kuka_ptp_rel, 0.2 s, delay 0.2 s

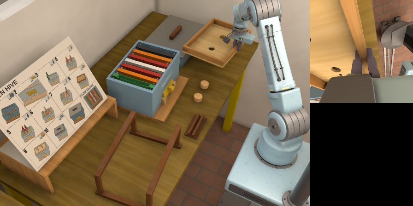R joints 40 40 -20 90 -1 61 14, 402 -443 141, -1 0 -100, -100 9 1, 11. Torso joints 466. Camera 94 917 1125, 34 -61 -72, -87 -49 0

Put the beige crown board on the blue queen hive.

PTP_REL {A1 -3.02, A2 -2.23, A3 -0.31, A4 -1.52, A5 -2.53, A6 4.36, A7 1.15}
GRIP(6.0)
